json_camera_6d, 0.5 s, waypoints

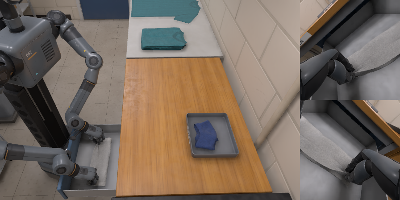R -315 422 1190, -1 68 73, 100 -2 3, 3, tips 16 33 124, 24 51 125, 6 52 125, -13 50 121. L -316 255 1343, 0 68 73, -100 2 -3, 2, tips 17 -35 124, 24 -52 125, 6 -54 125, -13 -50 121. Base. Camera 1855, 0 -68 -74
{"right": {"position": [-0.315, 0.422, 1.190], "rotation": [-0.033, -0.733, 0.679, 0.999, -0.019, 0.028], "gripper": 0.003, "thumb": [0.016, 0.033, 0.124], "index": [0.024, 0.051, 0.125], "middle": [0.006, 0.052, 0.125], "ring": [-0.013, 0.050, 0.121]}, "left": {"position": [-0.316, 0.255, 1.343], "rotation": [0.036, 0.733, -0.679, -0.999, 0.025, -0.026], "gripper": 0.002, "thumb": [0.017, -0.035, 0.124], "index": [0.024, -0.052, 0.125], "middle": [0.006, -0.054, 0.125], "ring": [-0.013, -0.050, 0.121]}, "base": [0.000, 0.000, 0.000]}

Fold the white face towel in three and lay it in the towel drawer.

{"right": {"position": [-0.347, 0.420, 1.186], "rotation": [-0.033, -0.733, 0.679, 0.999, -0.019, 0.029], "gripper": 0.030, "thumb": [0.017, 0.024, 0.123], "index": [0.026, 0.070, 0.124], "middle": [0.006, 0.070, 0.124], "ring": [-0.014, 0.069, 0.121]}, "left": {"position": [-0.348, 0.253, 1.339], "rotation": [0.035, 0.733, -0.679, -0.999, 0.024, -0.026], "gripper": 0.030, "thumb": [0.017, -0.024, 0.123], "index": [0.026, -0.070, 0.124], "middle": [0.006, -0.070, 0.124], "ring": [-0.014, -0.069, 0.121]}, "base": [0.000, 0.000, 0.000]}
